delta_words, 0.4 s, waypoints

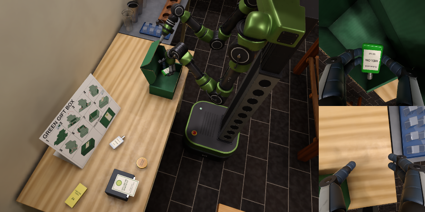R 42 1097 1217, -32 93 18, 35 -6 94, 75, tips 0 -47 145, 12 45 147, -12 46 147. L 83 1138 970, -8 99 -6, -54 1 84, 41, tips 0 29 145, 12 -29 147, -12 -29 147. Base. Camera 2089, 2 85 52, 100 -3 0

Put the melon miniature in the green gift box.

R right 0 tipaway 0t500500500i500500500m500500500 L down 56 tipleft 1 close 14t500486496i500514497m500514497 B500500500
